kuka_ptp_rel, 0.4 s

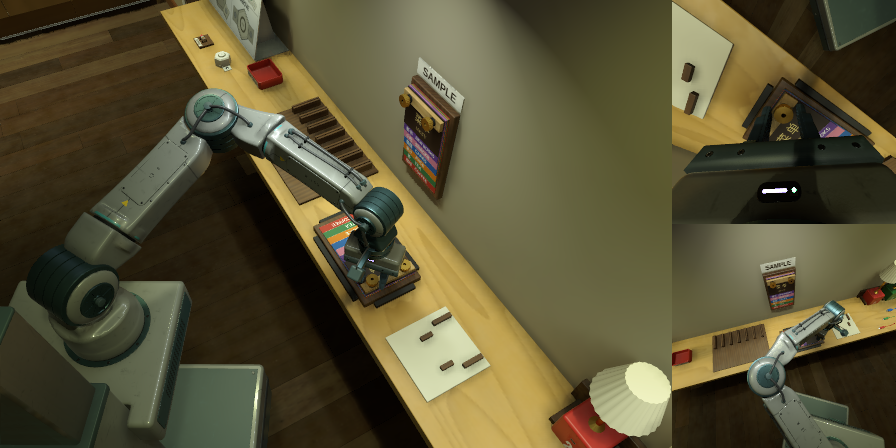R joints 32 72 -81 97 73 80 75, 174 -522 48, 0 1 -100, 36 93 1, 35. Torso joints 471. Base. Camera -407 -466 984, 61 2 -79, 1 -100 -1

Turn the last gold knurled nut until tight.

PTP_REL {A1 0.98, A2 -4.79, A3 4.94, A4 0.00, A5 -4.97, A6 -5.00, A7 -45.29}
SET_base({forward -0.1, left 0.0, turn_left -0.04})
